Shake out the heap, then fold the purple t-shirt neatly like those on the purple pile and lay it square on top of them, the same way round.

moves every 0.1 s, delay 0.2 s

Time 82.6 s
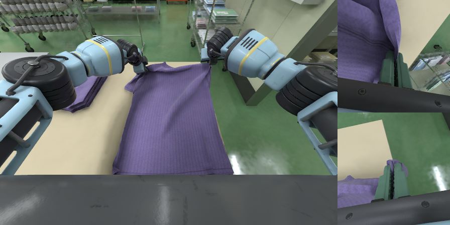C555 R559596402518575563598483491005e585552300 L466609405517580557484445582003e428548303 E500555

R507501499 L506509501
hold
R500499500500500499500
R500500500
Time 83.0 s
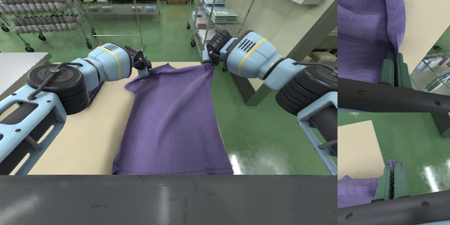C555 R563596402525574562597478488005e585552300 L469614406515580558484444581003e435553303 E500555

hold
hold
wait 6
R500510501 L500501501
R499520501 L499503501
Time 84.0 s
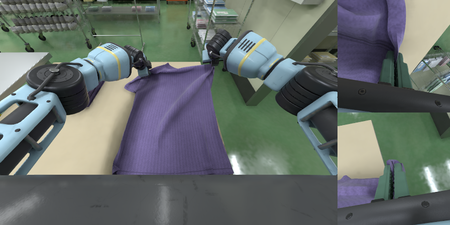C555 R563596402525574562597477488005e585552300 L469614406515580558484444582003e435553303 E500555

R499524501 L498504501
R498521501 L498503501
R497519501 L498503500
R497518501 L497503500
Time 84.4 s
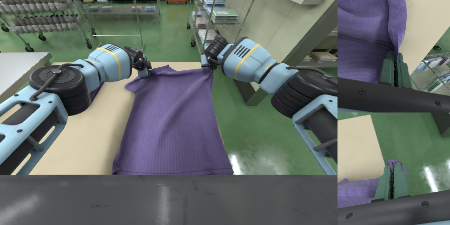C555 R563603402526574562597477488005e583555300 L468615406515580558484444582003e436554303 E500555

R497515501 L495503501
R497513501 L495502502
R496511501499499503500 L494502501500500501500
R494509501499498505500 L494502501500500503500
